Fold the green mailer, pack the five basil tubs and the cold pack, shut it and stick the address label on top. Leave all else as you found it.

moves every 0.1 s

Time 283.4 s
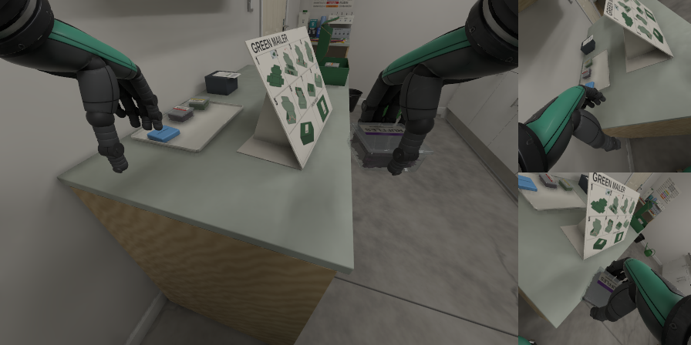C540 R540534303500600500501500600066t515505625i521587625m504587625r488586622l472584609e615523258 L460534304500600500500500400083t515502625i521404626m504404625r487404621l472403606e386524259 E500524

B501500457
B501500467
B500500477
B500500488
B501503492
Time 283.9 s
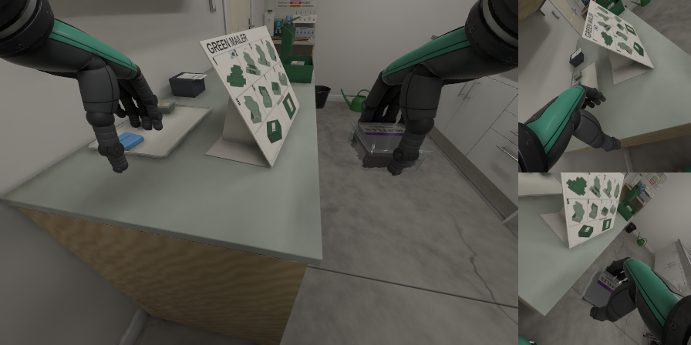C540 R540534303500600500501500600066t515505625i521587625m504587625r488586622l472584609e615523257 L460534304500600500500500400083t515502625i521404626m504404625r487404621l472403606e386524259 E500524

B503509484
B505517468
B508524452
B511530440
B513533433
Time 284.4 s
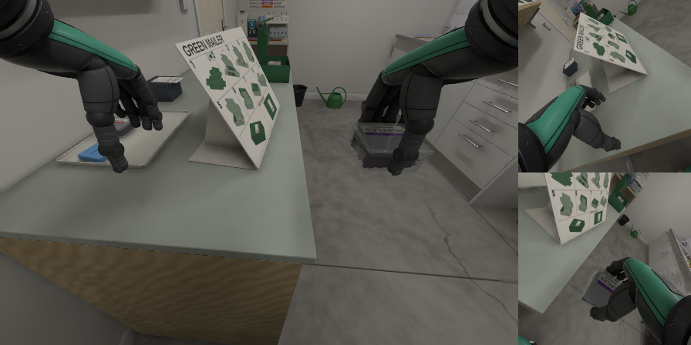C540 R540534303500600500501500600066t515505625i521587625m504587625r488586622l472584609e615523258 L460534304500600500500500400083t515502625i521404626m504404625r487404621l472403606e386524259 E500524

B513534431
B512533434
B510529442
B508522455
B505514472
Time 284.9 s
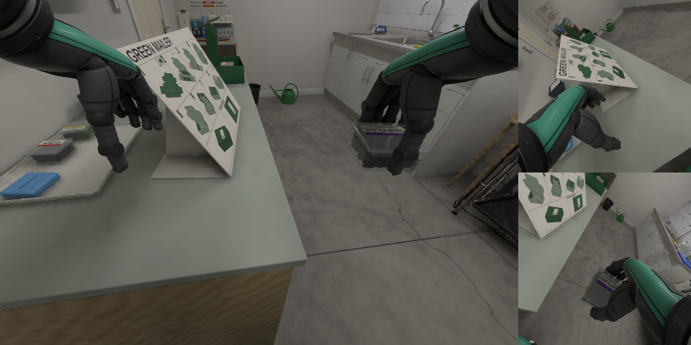C540 R540534303501600500500500600066t515505625i521587625m504587625r488586622l472584609e616523258 L460534304500600500500500400083t515502625i521404626m504404625r487404621l472403606e387524259 E500524

hold
hold
hold
hold
hold
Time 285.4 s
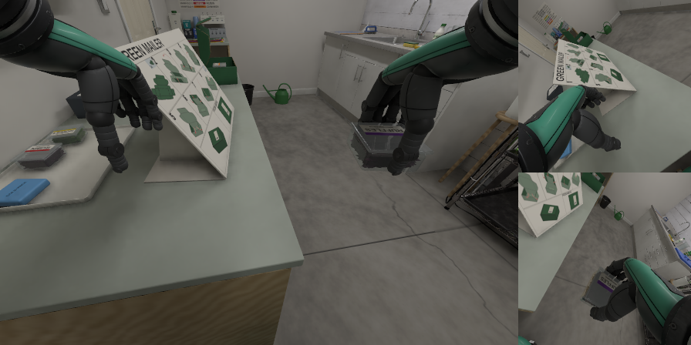C540 R540534303500600500501500600066t515505625i521587625m504587625r488586622l472584609e615523258 L460534304500600500500500400083t515502625i521404626m504404625r487404621l472403606e386524259 E500524

hold
Rt501515500m501496499r499499500l500501500
hold
hold
hold
L492498504501498500500
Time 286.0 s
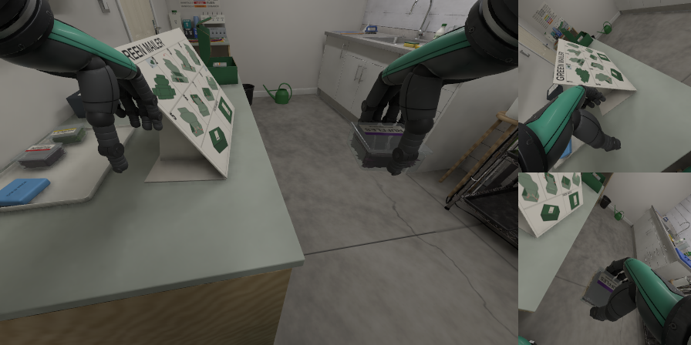C540 R540534303500600500501500600066t516505625i521587625m505587625r487586622l472585609e615523258 L460534304500600500500500400083t515502625i521404626m504404625r487404621l472403606e386524259 E500524

L482495508501497500500
L469492515502494500500
L458490520503492501500
L451488523504491501500
L448487525504490501500
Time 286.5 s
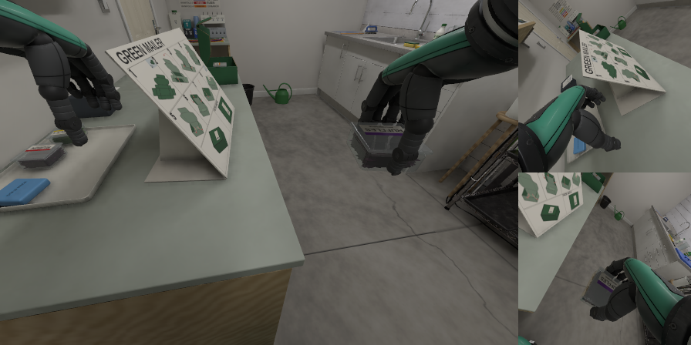C540 R540534303500600500501500600066t516505625i521587625m505587625r487586622l472585609e615523258 L440529314499600505513505401083t515502625i521404626m504404625r487404621l472403606e381526251 E500524

L447487525504489501500
L448488526504490501500
L450493528504491501500e495502490
L452499530504492501500e496502492
L456508533503494501500e498503496
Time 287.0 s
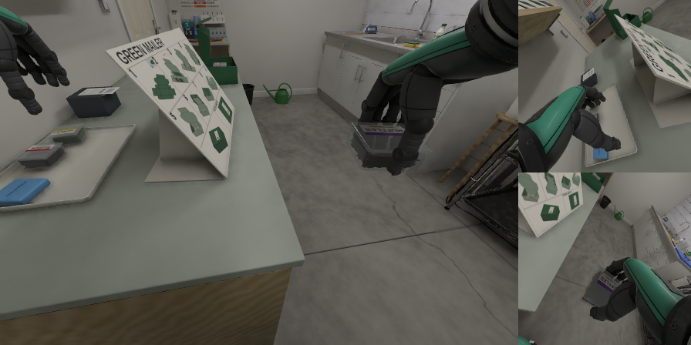C540 R540534303500600500501500600066t516505625i521587625m505587625r487586622l472585609e615523258 L416525328497599510527511404083t515502625i521404626m504404625r487404621l472403606e378527245 E500524

L459516537e500505501
L462521540501498501500
L463524541
L464525542502498501500
Rt499515500m500497500r501498500 L464526542
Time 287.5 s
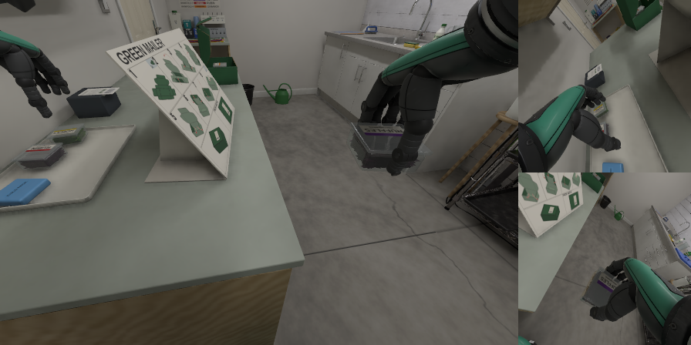C540 R540534303500600500501500600066t516505625i521587625m505587625r487586622l472585609e615523258 L393537351496599512532512406083t515502625i521404626m504404625r487404621l472403606e380530249 E500524

L465526541
L464525541501499501500
L463524539
L461522535501499501500
L458518529
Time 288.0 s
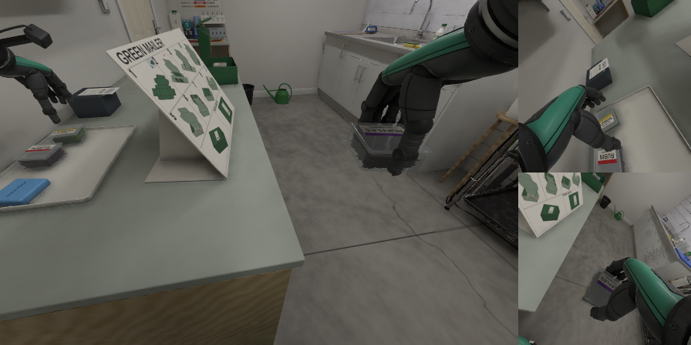C540 R540534303501600500501500600066t515505625i521587625m505587625r487586622l472585609e615523257 L372549370496599512533512407083t515502625i521404626m504404625r487404621l472403606e387532261 E500524

L458514524
L466510517
L477506511
L489502505
hold
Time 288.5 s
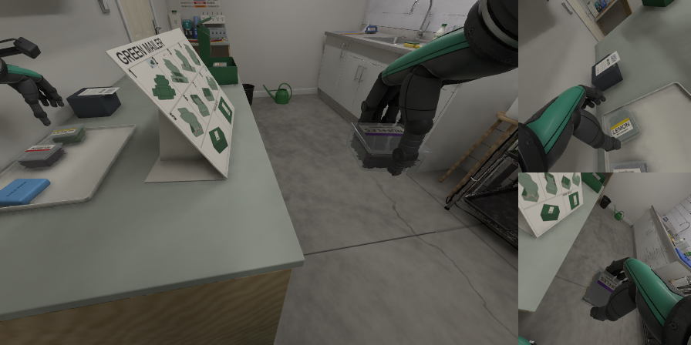C540 R540534303500600500501500600066t515505625i521587625m505587625r487586622l472585609e615523257 L359553377495599513533514407083t515502625i521404626m504404625r487404621l472403606e398529272 E500524

hold
Rt501515499m499496499r500499500
hold
L500504501
L500512502
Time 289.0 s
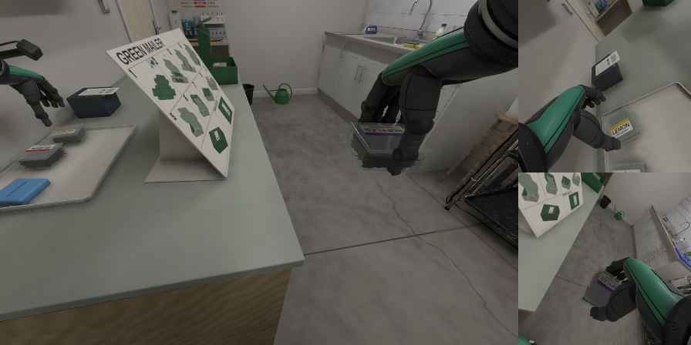C540 R540534303500600500501500600066t516505624i521587625m504587625r487587622l472585609e615523258 L359554377495599513534514407083t515502625i521404626m504404625r487404621l472403606e397529272 E500524

L500522503
L499529504
L499532502
L500529501e495511496
L500521500
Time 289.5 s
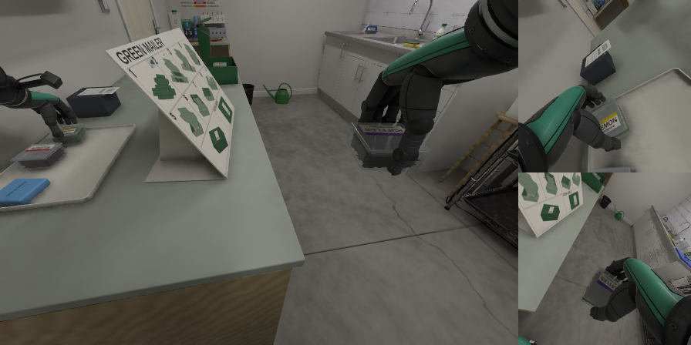C540 R540534303500600500501500600066t516505624i521587625m504587625r487587622l472585609e615523257 L359569378495599513534514407083t515502625i521404626m504404625r487404621l472403606e396535271 E500524

L500513500
L500507499
hold
hold
L500500500t500499500i500502500m500503500r500504500l500502501
Lt500493500i500508500m500509500r500510500l500507503
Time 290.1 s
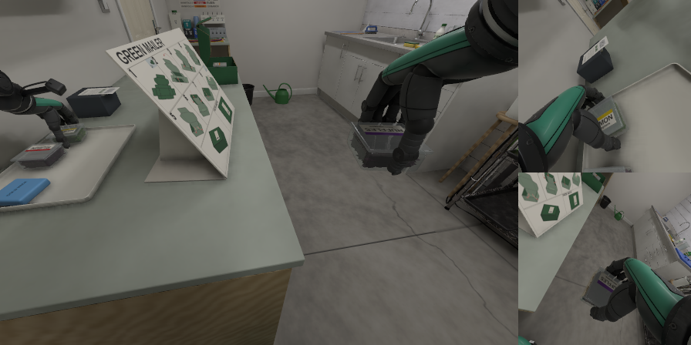C540 R540534303500600500501500600066t516505624i521587625m504587625r487587622l472585609e615523258 L359571378495599513534514407081t515502625i521405626m504406625r487406621l472404607e396537270 E500524

Lt500489500i500511500m500512500r500513500l500511503
Lt500489500i500511500m500512500r500513500l500511502
Lt500498500i500511500m500510500r500501500l500506500
Lt499496500i500499500m500499500r501501500
Lt499489501i500499500m500498500r501501500
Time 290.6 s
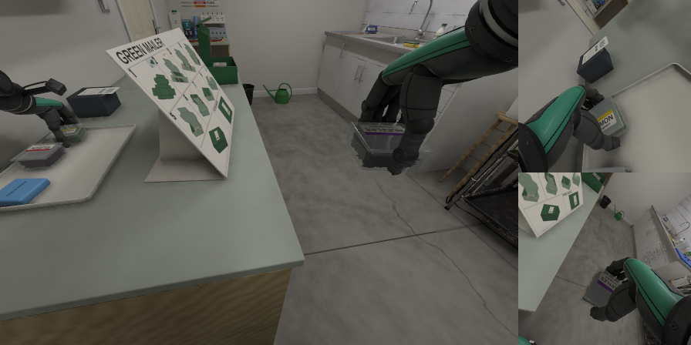C540 R540534303500600500501500600066t516505624i521587625m504587625r487587622l472585609e615523258 L359571378495599513534514407069t515499624i521415626m504415625r488415621l472416609e396537270 E500524

Lt500482500i500501500m500498499
Lt500485500m500502499
Li500506500m500504500l501502501
hold
Ll501503501
Lt499487500l501501500
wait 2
L500495500
L500488500
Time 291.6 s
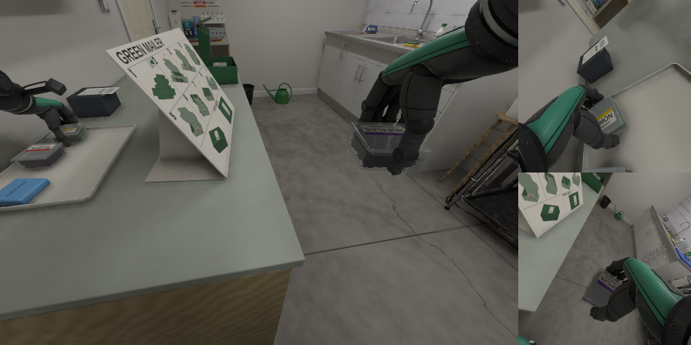C540 R540534303500600500501500600066t516505624i521587625m504587625r487587622l472585609e615523258 L359571378495599513534514407067t516496625i521413626m504414625r488414621l472415609e396537270 E500524

L500477500
L502469499
L508464497
L516464494
L528468489
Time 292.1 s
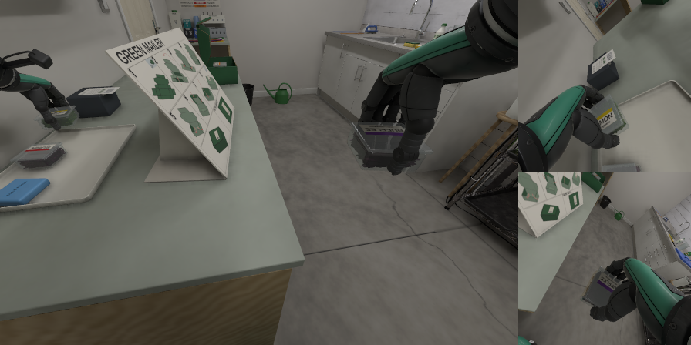C540 R540534303500600500501500600066t516505624i521587625m504587625r487587622l472585609e615523258 L362555377495599513533514407067t516496625i521413626m504414625r488414621l472415609e395531270 E500524

L538473482
L543477473t498487500e475499471
L544478467500501499500e477498471
L542477462
Rt499514500m501496500 L539475459
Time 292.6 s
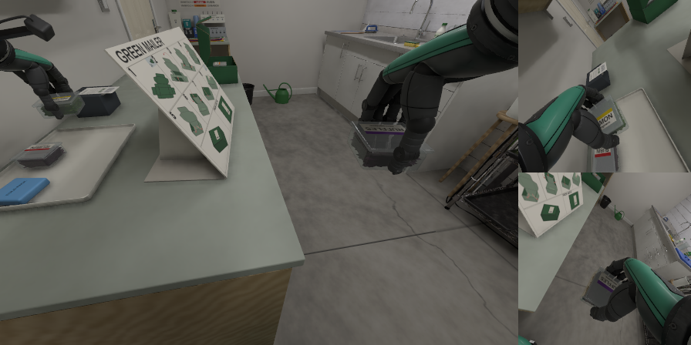C540 R540534303500600500501500600066t516505624i521587625m504587625r487587622l472585609e615523258 L384543363495599514533515407067t516496625i521414626m504414625r488414621l472415609e383531256 E500524

L537474457499501499500
L537474457498502499500
L538474457
L538475457498502499500
L539477457498502499500
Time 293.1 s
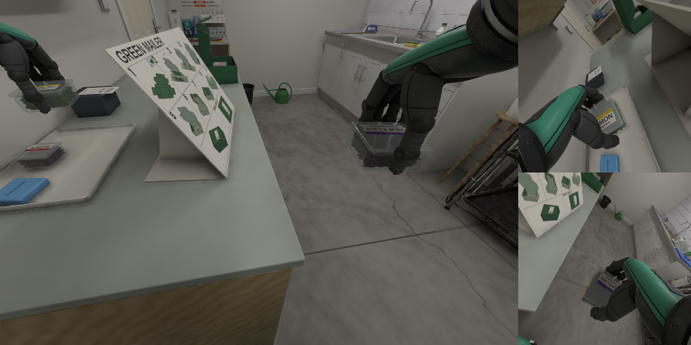C540 R540534303500600500501500600066t515505625i521587625m505587625r487587622l472585609e615523258 L403530340495599513531514406067t515496625i521414626m504414625r488414621l472415609e379529246 E500524

L540479459498503499500e498491494
Rt501515500 L543487463497505498500
L547495466497507498500
L552504470496509499500
L554509473495510499500
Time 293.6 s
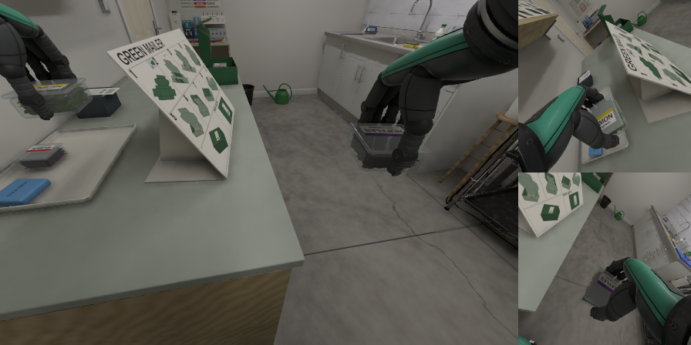C540 R540534303501600500501500600066t515505625i521587625m505587625r487587622l472585609e615523258 L426526321497599510522510403067t515496625i521414626m504414625r488414621l472415609e379527246 E500524

L555512474495510499500
L555513474495510498500e511494518
L553513475495511498500
L549511478495510499500
L538509483496507499500
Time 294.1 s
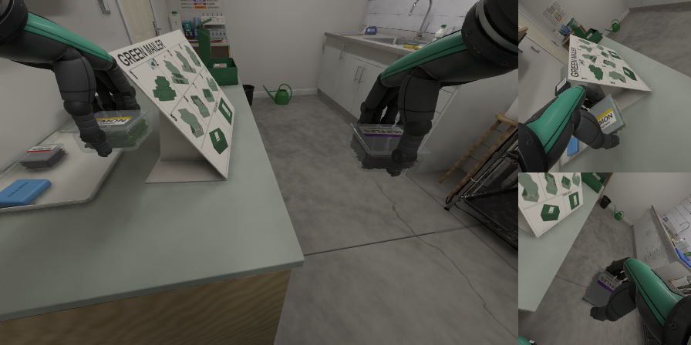C540 R540535303501600500501500600066t515505625i521587625m505587625r487587622l472585609e615523258 L454533308499600502504502400067t515496625i521414626m504414625r488414621l472415609e384525256 E500524

L526506488498505499500
L513502493499503499500
L504500497
hold
hold
hold
